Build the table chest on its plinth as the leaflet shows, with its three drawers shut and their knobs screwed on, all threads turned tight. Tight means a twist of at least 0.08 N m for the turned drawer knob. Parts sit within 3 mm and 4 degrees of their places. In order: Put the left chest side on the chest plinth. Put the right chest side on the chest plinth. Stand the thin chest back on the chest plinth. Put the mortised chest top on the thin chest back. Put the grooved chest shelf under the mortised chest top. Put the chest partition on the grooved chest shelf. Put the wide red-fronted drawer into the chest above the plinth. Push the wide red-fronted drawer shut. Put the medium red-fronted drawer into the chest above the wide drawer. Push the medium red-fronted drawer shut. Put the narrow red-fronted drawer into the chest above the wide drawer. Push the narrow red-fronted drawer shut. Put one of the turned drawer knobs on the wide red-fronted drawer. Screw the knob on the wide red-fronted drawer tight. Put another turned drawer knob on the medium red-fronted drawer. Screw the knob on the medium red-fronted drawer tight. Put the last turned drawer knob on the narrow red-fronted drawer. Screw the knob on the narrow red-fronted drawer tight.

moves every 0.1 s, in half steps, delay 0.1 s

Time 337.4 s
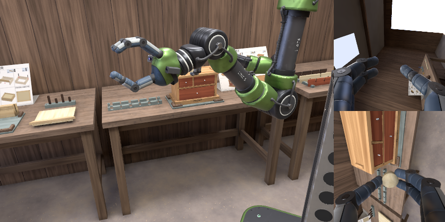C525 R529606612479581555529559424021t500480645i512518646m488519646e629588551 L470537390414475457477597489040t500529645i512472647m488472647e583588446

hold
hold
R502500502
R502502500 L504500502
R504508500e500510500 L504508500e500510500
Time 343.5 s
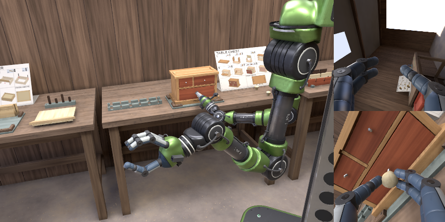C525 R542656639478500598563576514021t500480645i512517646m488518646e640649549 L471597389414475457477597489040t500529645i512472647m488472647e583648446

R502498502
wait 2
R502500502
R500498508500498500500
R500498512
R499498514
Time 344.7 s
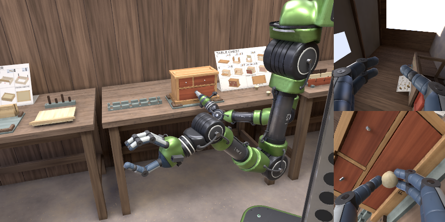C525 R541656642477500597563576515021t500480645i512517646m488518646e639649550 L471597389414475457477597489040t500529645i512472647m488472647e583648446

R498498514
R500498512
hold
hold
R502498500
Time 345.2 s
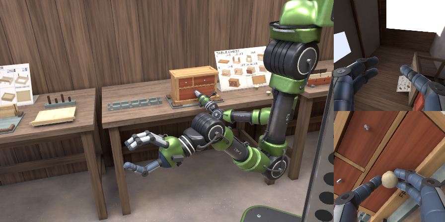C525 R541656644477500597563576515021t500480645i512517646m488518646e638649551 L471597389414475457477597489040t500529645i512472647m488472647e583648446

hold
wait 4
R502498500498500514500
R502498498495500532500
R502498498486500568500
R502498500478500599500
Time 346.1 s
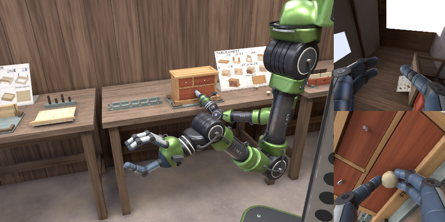C525 R541656644477500597556582513021t500480645i512517646m488518646e636648552 L471597389414475457477597489040t500529645i512472647m488472647e583648446

R502498500472500625500
R504498500467500639500
R504498500465500645500
R504498500465502647500
R504498500465502647500
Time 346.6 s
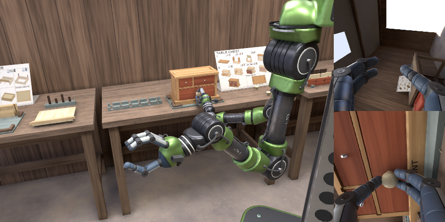C525 R541656644476500597478597495021t500480645i512517646m488518646e624646556 L471597389414475457477597489040t500529645i512472647m488472647e583648446

R504500500465502647500
R504500500465502647500
R504500500465502647500
R502500500465502645500
R502500500465502645500
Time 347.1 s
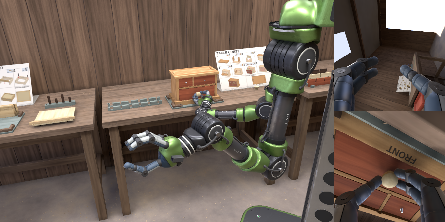C525 R541656644476499597408534478021t500480645i512517646m488518646e618645557 L471597389414475457477597489040t500529645i512472647m488472647e583648446

R502500500465500645500
R502500500465500647500
R502500502465500647500t500511497i500492497m500492497
R502500502463500647500
R502500502465498647500
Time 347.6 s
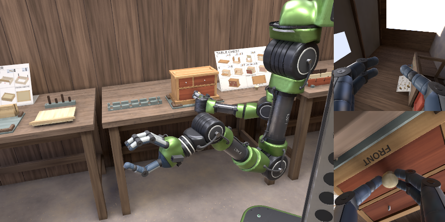C525 R541657644477499597422440481021t500480645i512517646m488518646e622646556 L471597389414475457477597489040t500529645i512472647m488472647e583648446

R502500500465498647500
R500500500465498647500
R500498500465498647500
R500498500465498647500
R502498500465498647500
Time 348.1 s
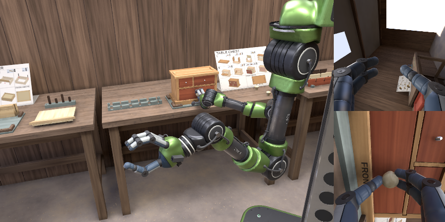C525 R541657644478499597506400500021t500481645i512518646m488519646e633648553 L471597389414475457477597489040t500529645i512472647m488472647e583648446

R502498502465498647500
R502498502467498643500
R502498500472498625500
R502498500478498601500t500507498i500493498m500493498
R502500500486498564500t500503499i500498499m500498499
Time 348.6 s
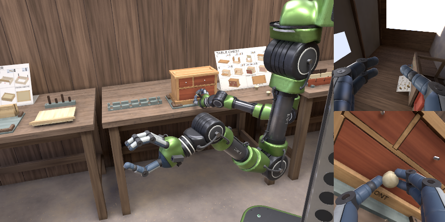C525 R540656644478500598582446518021t500480645i512518646m488519646e642649549 L471597389414475457477597489040t500529645i512472647m488472647e583648446

R504500498493498532500t500499500i500501500m500501500
R504500498498498510500t500498500i500502500m500502500
R504500498502500496500t500497500i500503500m500503500
R502500500507500474500t500496500i500504500m500504500
R502500500512500450500t500495500i500506500m500505500
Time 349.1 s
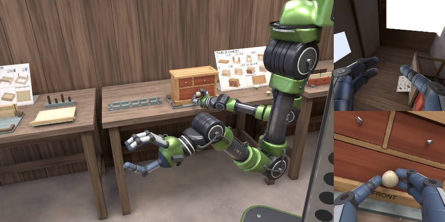C525 R541657644477500597591463521027t500477645i512521646m488521646e643649548 L471597389414475457477597489040t500529645i512472647m488472647e583648446

R502500500519500417500
R502500500526500389500
R502500500531500369500
R502498500533502359500t500499500
R504498500533502355500
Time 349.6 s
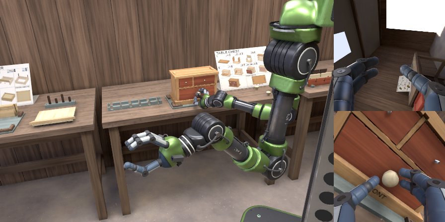C525 R540657644477499597552415511036t500473645i512526646m488526646e637648551 L471597389414475457477597489040t500529645i512472647m488472647e583648446

R504498500533504353500
R506498500533504353500
R506496500533504353500
R504496500533504353500
R504496500535504353500
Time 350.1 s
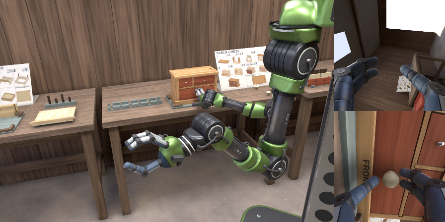C525 R541657644476499597459409489037t500472645i512526646m488526646e626647555 L471597389414475457477597489040t500529645i512472647m488472647e583648446

R504496500535504353500
R502496498535504355500
R502496498535504355500
R502498498535502355500
R502496500535502353500
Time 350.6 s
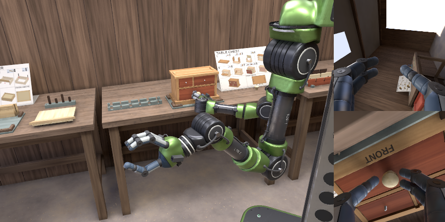C525 R541656644477500597404486477037t500472645i512526646m488526646e618645557 L471597389414475457477597489040t500529645i512472647m488472647e583648446

R502498500535502353500
R502498500535502353500
R502498498537502353500
R502498498537502353500
R502498498537500353500
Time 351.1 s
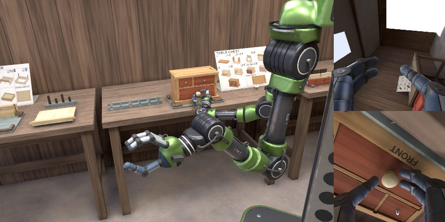C525 R541656644477500597436575485037t500472645i512526646m488526646e621646557 L471597389414475457477597489040t500529645i512472647m488472647e583648446

R502498498537500353500
R502500500537500353500
R502500498537500353500
R502500498535500357500t500503500i500497500m500498500
R502500498530500375500i500498500m500499500
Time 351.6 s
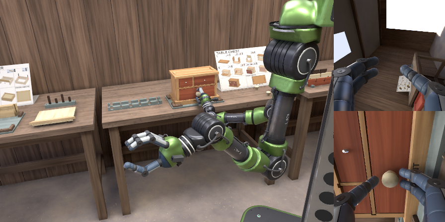C525 R540656644478500597527596506037t500472645i512526646m488526646e633648553 L471597389414475457477597489040t500529645i512472647m488472647e583648446

R502500498524500399500m500498500
R504500500516498433500t500504500i500496500m500496500
R502498500509498462500t500504500
R504498500505498482500t500504500i500496500
Rt500504500i500496500m500497500
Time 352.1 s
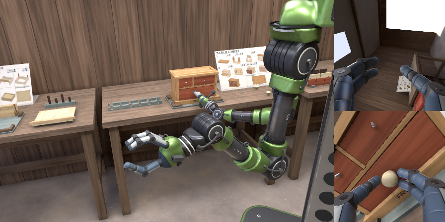C525 R541656644478499597573566517027t500478645i512522646m488522646e639649550 L471597389414475457477597489040t500529645i512472647m488472647e583648446

Rt500502500i500496500m500497500
Rt500499500i500496501m500497501
Rt500501500i500500501m500501501
Rt500506498i500498499m500498499
R500498500500500502500t500511497i500495498m500495498
R500500500496500514500t500513495i500492496m500492497
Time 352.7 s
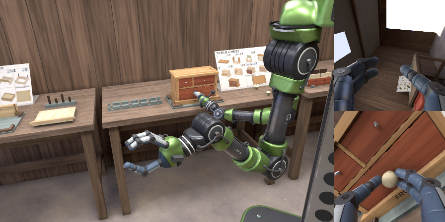C525 R541656644477499597574564518023t500480645i512519647m488520646e639649550 L471597389414475457477597489040t500529645i512472647m488472647e583648446

R502500500491500532500i500492497
R502500500484500563500i500491497m500491497
R502500500477500593500
R502500500472500617500
R504500500469500631500t500511497m500492498
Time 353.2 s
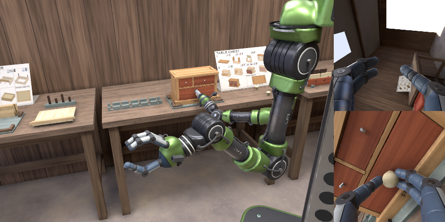C525 R541656644477500597542590510021t500481645i512519646m488520646e634648553 L471597389414475457477597489040t500529645i512472647m488472647e583648446

R504500500469502637500
R504500500469502641500
R504500502467502641500
R504500502467502641500
R502500502467502641500
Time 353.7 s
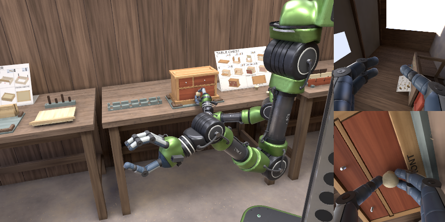C525 R541656644476500597454588489021t500481645i512518646m488520646e622646557 L471597389414475457477597489040t500529645i512472647m488472647e583648446

R502500502467502641500
R502500500465502643500
R502500502465502643500
R502500502465502643500
R502500502465502641500
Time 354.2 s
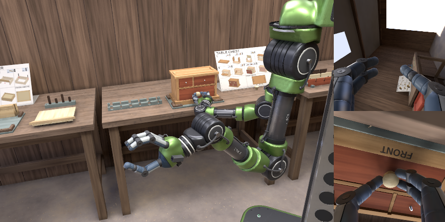C525 R541656644477499597404513477021t500481645i512519646m488520646e617645557 L471597389414475457477597489040t500529645i512472647m488472647e583648446

R500500500467500641500
R500500502467500641500
R500500502467500643500
R500498502465500643500
R500498502465500641500
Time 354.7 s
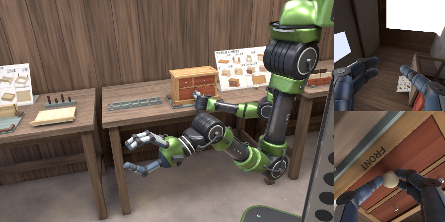C525 R541657644478499597434427484021t500481645i512519646m488520646e622646556 L471597389414475457477597489040t500529645i512472647m488472647e583648446

R500498502465498641500
R500498502467498641500
R502498502467498643500
R502498502467500643500
R502496502467500643500
